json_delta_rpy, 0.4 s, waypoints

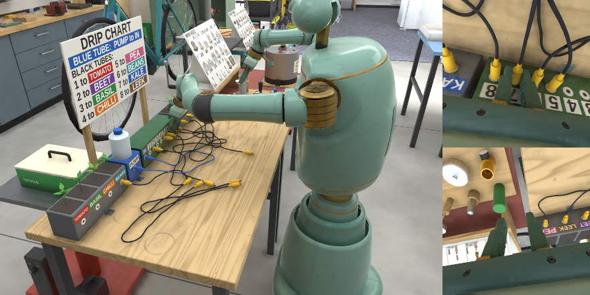R 455 -360 156, 42 0 -91, 0 100 1, 30. L 642 2 52, 33 -1 -94, 1 100 0, 13. Base. Camera 74 1173 692, 26 -83 -49, -96 -29 -2

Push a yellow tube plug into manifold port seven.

{"right": {"position": {"x": 0.4, "y": -0.3, "z": -0.2}}, "left": {"position": {"x": -0.4, "y": -0.7, "z": 0.3}, "rotation": {"roll": 0.0, "pitch": -0.3, "yaw": 0.0}, "grip": 0.21}, "base": {"forward": -0.1, "left": 0.0, "turn_left": 0.0}}
